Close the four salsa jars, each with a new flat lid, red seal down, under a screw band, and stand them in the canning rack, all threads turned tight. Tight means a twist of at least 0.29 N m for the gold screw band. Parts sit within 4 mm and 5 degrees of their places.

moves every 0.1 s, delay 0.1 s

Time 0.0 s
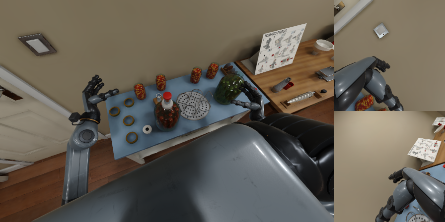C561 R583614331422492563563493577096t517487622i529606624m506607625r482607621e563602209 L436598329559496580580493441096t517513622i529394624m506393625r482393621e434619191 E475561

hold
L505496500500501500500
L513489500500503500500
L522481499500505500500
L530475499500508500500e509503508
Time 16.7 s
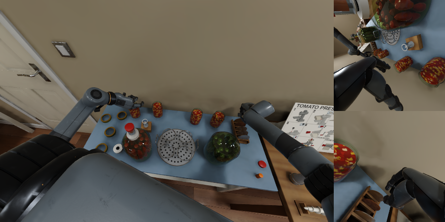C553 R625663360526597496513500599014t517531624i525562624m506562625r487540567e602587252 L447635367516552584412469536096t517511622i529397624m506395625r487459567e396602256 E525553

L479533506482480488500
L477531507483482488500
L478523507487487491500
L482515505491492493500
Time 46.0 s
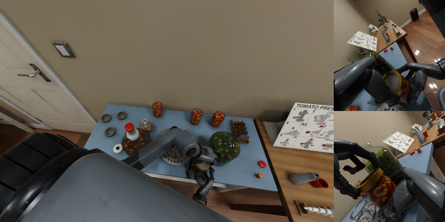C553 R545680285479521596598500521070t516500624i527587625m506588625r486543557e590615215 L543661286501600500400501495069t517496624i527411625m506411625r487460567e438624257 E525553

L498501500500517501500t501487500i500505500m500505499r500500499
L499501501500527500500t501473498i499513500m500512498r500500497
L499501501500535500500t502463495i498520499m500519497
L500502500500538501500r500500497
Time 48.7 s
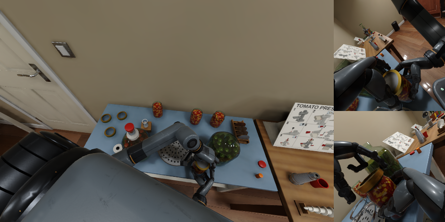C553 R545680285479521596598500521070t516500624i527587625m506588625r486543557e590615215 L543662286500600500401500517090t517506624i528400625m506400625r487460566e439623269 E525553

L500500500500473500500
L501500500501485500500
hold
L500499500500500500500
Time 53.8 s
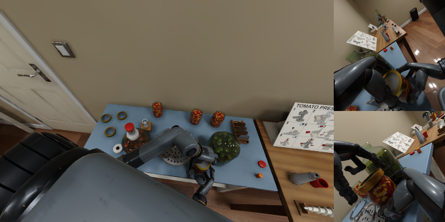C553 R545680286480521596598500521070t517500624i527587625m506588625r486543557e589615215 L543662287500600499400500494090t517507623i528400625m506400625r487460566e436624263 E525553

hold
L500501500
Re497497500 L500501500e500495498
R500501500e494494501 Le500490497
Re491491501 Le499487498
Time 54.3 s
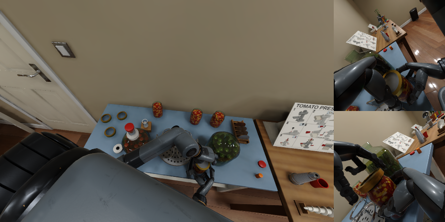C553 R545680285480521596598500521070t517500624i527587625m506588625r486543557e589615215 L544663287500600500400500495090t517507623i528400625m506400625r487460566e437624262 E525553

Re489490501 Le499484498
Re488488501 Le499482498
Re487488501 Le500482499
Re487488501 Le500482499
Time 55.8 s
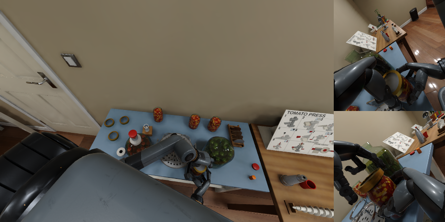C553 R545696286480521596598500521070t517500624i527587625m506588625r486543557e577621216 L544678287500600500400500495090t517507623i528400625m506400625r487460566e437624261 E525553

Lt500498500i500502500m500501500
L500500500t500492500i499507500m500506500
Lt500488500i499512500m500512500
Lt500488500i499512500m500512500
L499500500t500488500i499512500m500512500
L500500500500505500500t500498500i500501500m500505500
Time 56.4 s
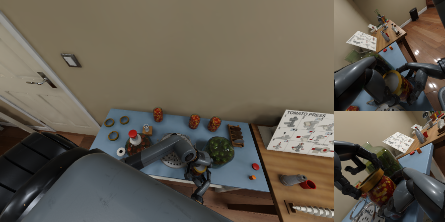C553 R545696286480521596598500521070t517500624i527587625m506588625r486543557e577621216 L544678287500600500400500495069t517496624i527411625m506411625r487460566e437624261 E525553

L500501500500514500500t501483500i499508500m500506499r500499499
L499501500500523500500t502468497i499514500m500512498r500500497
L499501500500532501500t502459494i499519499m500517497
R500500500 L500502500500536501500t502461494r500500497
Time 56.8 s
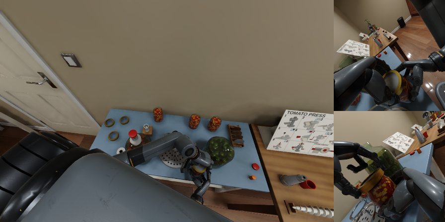C553 R545696286480521596598500521070t517500624i527587625m506588625r486543557e577621216 L544679286500600500402500521066t517494624i527412625m506412625r487460564e437623269 E525553

L500502500500538500500t503461493i498521498m500519496r500500497
L500502501500539500500r500500497
L500501501500541501500r500500497
Rt502539496i499481498 L500501501500542501500
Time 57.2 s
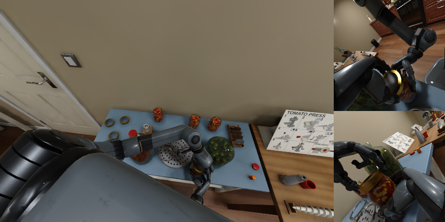C553 R545696286480521596598500521070t517500624i527587625m506588625r486543557e577621216 L544679287501600500430500571065t516494624i527412625m506412625r487460561e445620285 E525553

L500502501500544501500r500499498
L500502501500546501500
L500501501500547501500
L500501501501547501500t504462493r500499498
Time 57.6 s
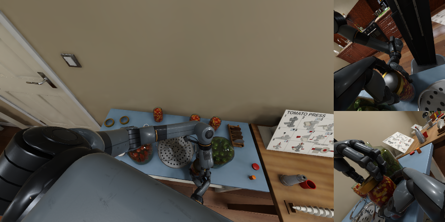C553 R545696286480521596598500521070t516500624i527587624m506588625r486543557e577621216 L544679287501600499491501600065t516493624i527412625m506412624r487459558e461613297 E525553

L500501500501547501500
R500500499 L500502501501548501500
L500501501501548501500
L499501501501549501500
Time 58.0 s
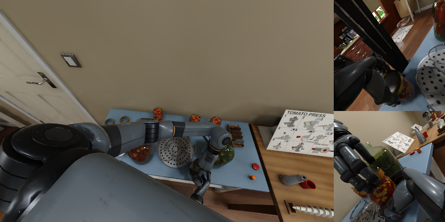C553 R545696286480521596598500521070t516500624i527587624m506588625r486543557e577621216 L544679286501600499559500581065t516493624i527412624m506411624r487458556e480605301 E525553

L500501501501549501500
L500501501501539500500
L499500501501527500500
L499500502501519500500
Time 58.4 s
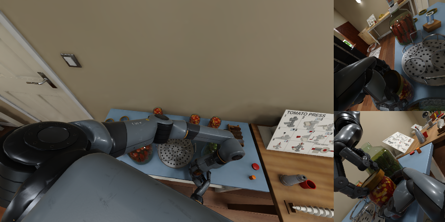C553 R545696286480521596598500521070t516500624i527587624m506588625r486543557e577621216 L544679286500600499596500529065t516494624i527412624m506412624r487458556e491598300 E525553

L500501501501517500500
L500501501501516500500
L500500501501516500500
L500501501501517500500
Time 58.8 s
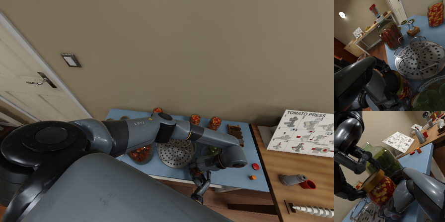C553 R545696286480521596598500521070t516500624i527587624m506588625r486543557e577621216 L544679286500600500600500503065t515494624i527412624m506412624r487458556e494596300 E525553

L500501501500517500500t506462493r500499500
L500500501500517500500
L500500501501517500500
L500501501501516500500
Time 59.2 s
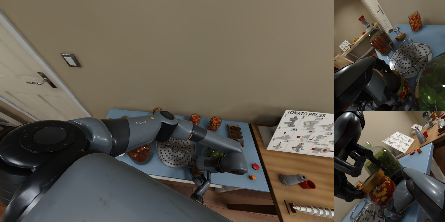C553 R545696286480521596598500521070t516500624i527587624m506588625r486543557e577621216 L544679286500600499597500474065t516494624i527412624m506412624r486457556e495594301 E525553

L500501501501517500500
L500500501501527500500
L501500501501540500500
L500501501501548500500
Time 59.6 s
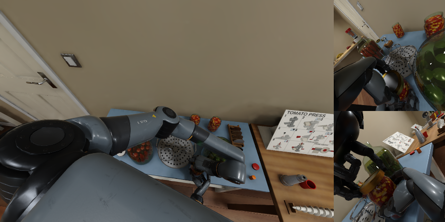C553 R545696286480521596598500521070t517500624i527587624m506588625r486543557e577621216 L544679286500600500583500444065t516494624i527412624m506412624r486457556e496591302 E525553

L500501501500551500500
L500500501500551501500
L500500501501550501500
L500500501501545500500
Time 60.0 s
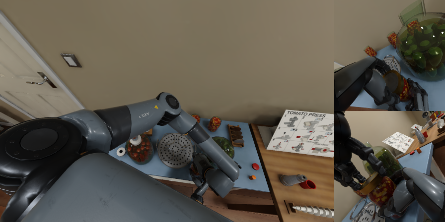C553 R545696286480521596598500521070t517500624i527587624m506588625r486543557e578621216 L544680286500600499520499402065t517495624i527413624m506413624r486457556e497582309 E525553

L500500501501536500500
L500500501500522500500
L501499501500509500500
hold
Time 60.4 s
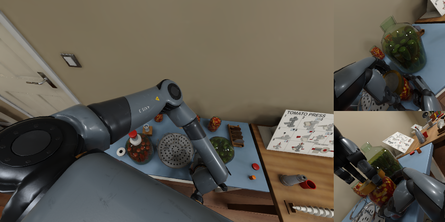C553 R545696286480521596598500521070t516500624i527587624m506588625r486543557e577621216 L543680286499600499475499403065t518495624i527413624m506413624r486457556e498572314 E525553

L501500500
hold
L501499500501501499500
L501500500501504499500
L501500500500508499500
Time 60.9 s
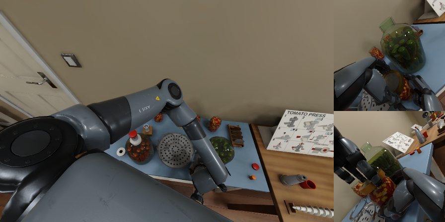C553 R545696286480521596598500521070t516500624i527587624m506588625r486543557e577621216 L543680286499600500473500404065t518495624i527413624m506413624r486457556e498572314 E525553

L501500501500512499500t502460493i499519499m500517498
L501501500500513499500
L501500500501513499500
L501500501501514500500
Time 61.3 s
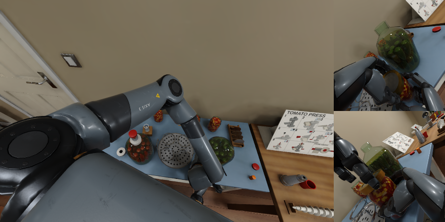C553 R545696286480521596598500521070t516500624i527587624m506588625r486543557e578621216 L544680286500600500457500410065t518495624i527413625m506413625r486457556e498569315 E525553

L501501501500514500500
L501501501500513499500
L501501500500513499500
L501500500500513500500t501460493m500517497
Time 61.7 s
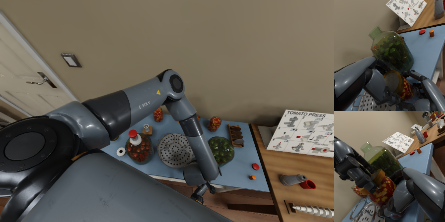C553 R545696286480521596598500521070t516500624i527587624m506588625r486543557e578621216 L544680286500600500439500421065t519495624i527413625m506414625r486457556e499565316 E525553

L501501500500514500500
L501501500500512499500
L501500499499508499500t497460493m500516497
R500500500500500500500 L500500500500498500500
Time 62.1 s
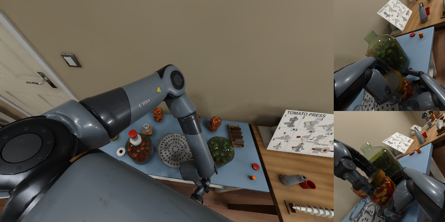C553 R546696286481521596598500520070t517500624i527587624m506588625r486543557e577621216 L544680287500600500427500432065t522495624i527413625m506414625r486457556e499561316 E525553

hold
Lt495460493
hold
hold
Rt501528499i499487500m500487499
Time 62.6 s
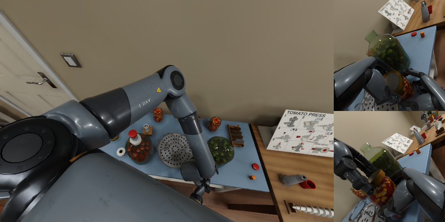C553 R545696286482521596598500519070t517500624i527587624m506588625r486543557e576621216 L543680287499600501430500429065t519495624i527413625m506414625r486457556e499561316 E525553

Rt500508501i500496500m500496500
Rt500499500i500501500m500501500
Rt500499500i500501500m500501500
Rt500499500i500502500m500502500
R501499499t500499500i500503500m500503500
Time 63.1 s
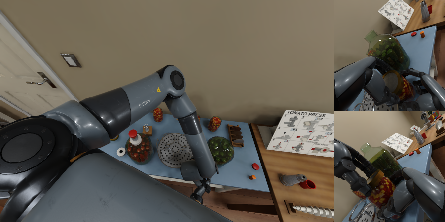C553 R545696286481521596598500519074t517497624i527588624m506589625r486543557e577621216 L543680287499600501429500429065t514495623i527413625m506412625r486457556e499561316 E525553

R502497491t500495500i501508500m500509500r500499502
R504494483t500490498i501514500m500514500r500499505 L501499499
R505491476i501512500m500512500r500499505 L501490499t505461493i499519498m500519496
R506490474t500496499r500499506 L500480499
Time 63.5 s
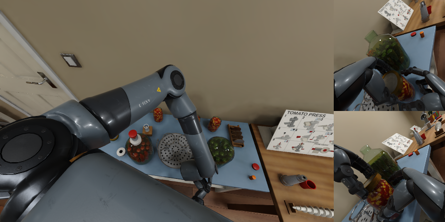C553 R547694280481521596598500520095t516489623i529602625m506601625r487542560e581619212 L543679287499600501429500430065t512494623i527413625m506412625r486457556e499560316 E525553

R505492477t501500500r500499505 L498472499500499500500
R503493481t500502501r500499504 L496468500500497500500t507461493i499519498
R500496489 L490461504500494500500
L485458510499490499500
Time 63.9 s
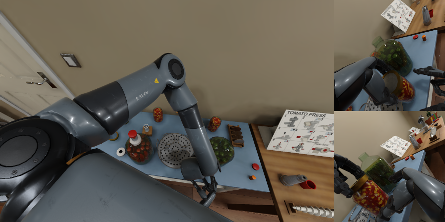C553 R548691272481521596598500520096t517488622i529603625m506605625r487541566e584618208 L542669287499600501430500428065t513494623i527413625m506412625r486457556e498553318 E525553

L479465520499487499500
L475474529500485500500
L478482537500485500500
R500500500 L484490542500487500500
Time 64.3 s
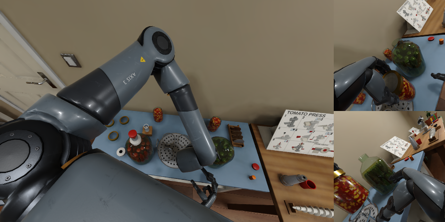C553 R548691271481521596598500520096t517489622i529602625m506605625r487540566e585618208 L534655296500600500445500417065t515494623i527413625m506412625r486457556e488540324 E525553

L490495544500489500500t506461493
L495497546500491500500
L497502547500492500500
L497507544500493500500
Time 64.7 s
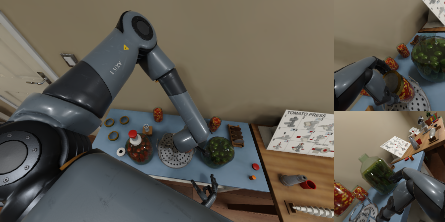C553 R548691271481521596598500520096t517489622i529602625m506605625r487540566e585618208 L529653315500600500460500408065t516494624i527413625m506412625r486457556e478535328 E525553

L497515533500494500500
L498520521501495499500
L499518509501497500500
L500512502
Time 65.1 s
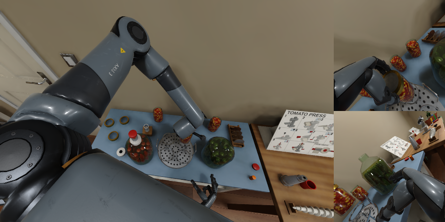C553 R548691271481521596598500520096t517489622i529602625m506605625r487540566e585618207 L528660330500600499469500405065t517494624i527413625m506412625r486457556e474539329 E525553

L500505500
L500499499500499499500
hold
L499498499500500500500
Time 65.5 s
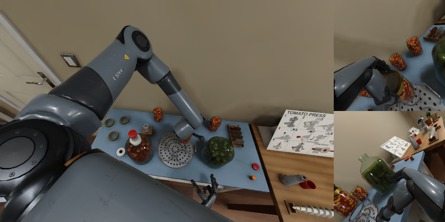C553 R548691271481521596598500520096t517489622i529602625m506605625r487540566e585618208 L528664331500600500470500404065t517494624i527413625m506412625r486457556e475543330 E525553

hold
hold
hold
hold
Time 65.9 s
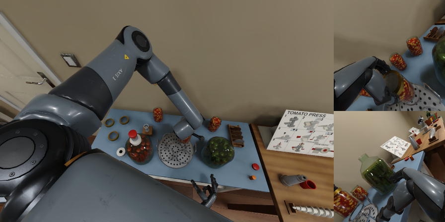C553 R548691271481521596598500520096t517489622i529602625m506605625r487540566e585618208 L528664331500600500470500404065t517494624i527413625m506412625r486457556e475543330 E525553

hold
hold
L499503498499499498500
L499509497497499497500
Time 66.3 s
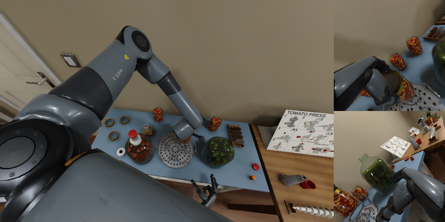C553 R548691271481521596598500520096t517489622i529602625m506605625r487540566e585618208 L528664331500600500470500404065t517494624i527413625m506412625r486457556e475543330 E525553

L499514497
L500516499
L500517499
L500516499
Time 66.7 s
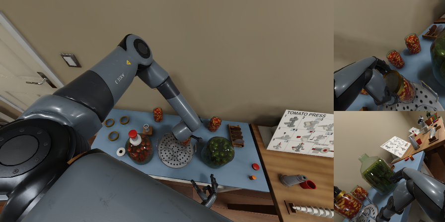C553 R548691271481521596598500520096t517489622i529602625m506605625r487540566e585618208 L528670330503600497471498404065t517494624i527413625m506412625r486457556e475549330 E525553

L500512498
L499508498
L499506499
L500505499
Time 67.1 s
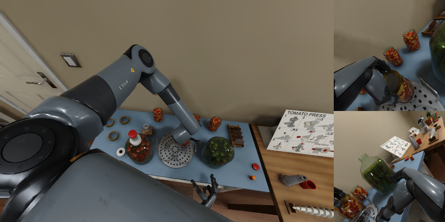C553 R548691271481521596598500520096t517489622i529602625m506605625r487540566e585618208 L528677330503600497471498404065t517494624i527413625m506412625r486457556e476554329 E525553

hold
L499499499
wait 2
L500498500500500500500
hold
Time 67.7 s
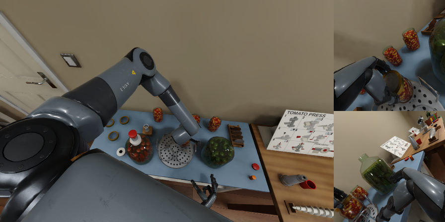C553 R548691271481521596598500520096t517489622i529602625m506605625r487540566e585618208 L528679330503600498471498404065t517494624i527413625m506412625r486457556e477556329 E525553

hold
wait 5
R502502502500504505500t500507501i500498500m500497500 L499501499t503472497i499514499m500513498
R505504504500510510500t500513501i499492500m500492500 Lt501492500i500504500m500504500
R512503505501514515500t500515501i499490500m500489500 L499501499499500500500t500501500i500499500m500499500
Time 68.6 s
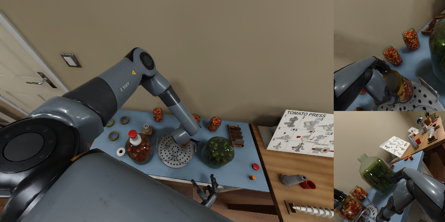C553 R549691271482520596598503517095t517491623i529601625m506604625r487540566e584618208 L528679330503600498471499404066t517495624i527413625m506412625r486457556e477556329 E525553

R520502506502516520500t500512500m500489500 L499501500t500501500i500499500m500499500
R529500505502517523500t500511500i499492499m500488500 Lt500501500i500499500m500499500
R535497502503517525500t500513500i499491500m500488500 L499499500t500502500i500498500m500498500
R538494501504517525500t500514500i499490500m500488500 L499488499t500507499i501494500m500494500r500501502
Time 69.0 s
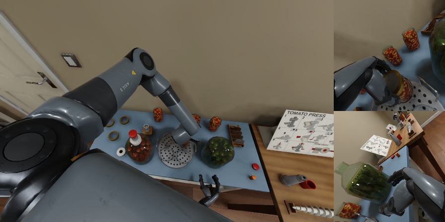C553 R558692274500516599595531495065t517508624i527590625m506590625r487540566e586617205 L528679330503600497471498404071t517497623i528410624m506410625r486457556e477556329 E525553

R540491501505518525500i499489500m500488500 L500477500500499500500t500510500i501491501m500489500r500501505
R540490501506518524500t500509500i499489500m500488500 L504471504500494497500t500512499i501488499m500486500r500501505
R541489501507518523500t500508500i499488500m500488500 L509472510499489495500t500508499i501492499r500501505
R541488502507518522500t500509500i499487500m500489500 L518482522498482493500m500496500r500501505
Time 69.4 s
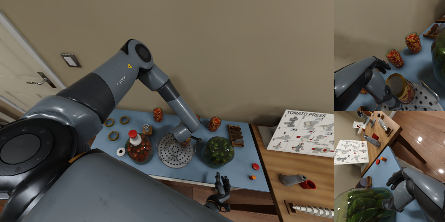C553 R576689274521512597572566476036t517522624i526576625m506574625r487540566e596609199 L528671331505600497475499403092t517508623i529399625m506399625r487458561e474550330 E525553

R540488504508518522500t501507498i500494498m500495498r500500499 L527492532498476491500t500501500r500501504
R539488505509519522500t500500499i500497500m500498500r500500501 L527499531499473490500
R537488506510519521500t500500499i500498500m500499500r500500501 L522502525501474489500r500500501
R535488507511520520500t501513497i499492498m500493498r500500499e514481496 L515501518505475488500r500500501
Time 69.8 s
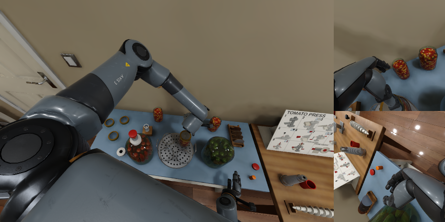C553 R595684275544512589537588470018t517530623i525565624m506565624r487540566e605600194 L539666342518598499508497400096t517512622i529395624m506395625r487460566e475552330 E525553

R532488509511521520500t500499501i500498500m500498500r500500499 L508500511507475487500
R530488511511521519500t500499501i500499500m500499500 L503501507509477485500
R528489512512520519500t501508498i500495499m500495499r500500499 L500504506511479484500
R526490514513520518500t500499501i500501501m500501501r500500501 L502508509512482483500
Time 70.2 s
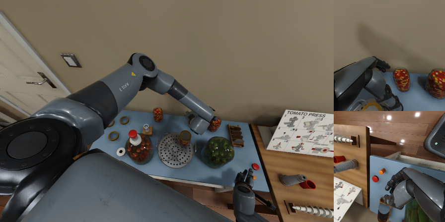C553 R611679279566515574499598481012t517532623i525561624m506561624r487540566e610593192 L543667349534592518545501411096t517511622i529395624m506395625r487460567e478560328 E525553

R524491516512521518500i500503501 L503511513511485484500
R521493518512521518500m500504501 L502510512507489488500
R517494519512521517500 L501506508504492492500e508508494
R515494522513522517500 L500503503502495495500e508501496
